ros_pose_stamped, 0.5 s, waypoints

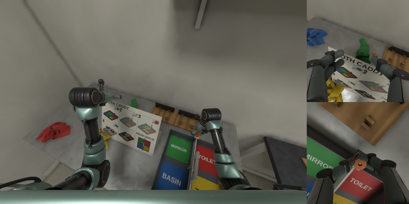R 435 -300 877, 1 -1 -100, 29 -96 1, 12, tips 0 -14 144, 12 9 144, -12 23 146. L 545 238 1126, 69 0 -72, 0 -100 0, 59, tips 0 39 146, 12 -38 147, -12 -38 147. Base. Head 0 49. Camera 133 0 1555, 66 0 -75, 0 -100 0
right_pose: {position: {x: 0.4347, y: -0.3005, z: 0.8774}, orientation: {x: 0.989, y: 0.148, z: 0.005, w: 0.003}}
right_gripper: {position: 0.0123}
right_thumb: {thumb_x: 0.0000, thumb_y: -0.0138, thumb_z: 0.1439}
right_index: {index_x: 0.0115, index_y: 0.0086, index_z: 0.1440}
right_middle: {middle_x: -0.0115, middle_y: 0.0226, middle_z: 0.1464}
left_pose: {position: {x: 0.5454, y: 0.2381, z: 1.1265}, orientation: {x: -0.928, y: 0.001, z: -0.373, w: 0.000}}
left_gripper: {position: 0.0594}
left_thumb: {thumb_x: 0.0000, thumb_y: 0.0387, thumb_z: 0.1458}
left_index: {index_x: 0.0115, index_y: -0.0379, index_z: 0.1467}
left_middle: {middle_x: -0.0115, middle_y: -0.0379, middle_z: 0.1467}
base: {forward: 0.0000, left: 0.0000, turn_left: 0.000}
head: {pan: 0.000, tilt: 0.849}

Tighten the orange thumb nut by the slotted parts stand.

right_pose: {position: {x: 0.4331, y: -0.3002, z: 0.8776}, orientation: {x: 1.000, y: 0.013, z: 0.002, w: 0.000}}
right_gripper: {position: 0.0005}
right_thumb: {thumb_x: 0.0000, thumb_y: 0.0089, thumb_z: 0.1321}
right_index: {index_x: 0.0115, index_y: -0.0007, index_z: 0.1399}
right_middle: {middle_x: -0.0115, middle_y: -0.0076, middle_z: 0.1345}
left_pose: {position: {x: 0.5449, y: 0.2380, z: 1.1267}, orientation: {x: -0.928, y: 0.001, z: -0.373, w: 0.001}}
left_gripper: {position: 0.0601}
left_thumb: {thumb_x: 0.0000, thumb_y: 0.0382, thumb_z: 0.1458}
left_index: {index_x: 0.0115, index_y: -0.0382, index_z: 0.1467}
left_middle: {middle_x: -0.0115, middle_y: -0.0382, middle_z: 0.1467}
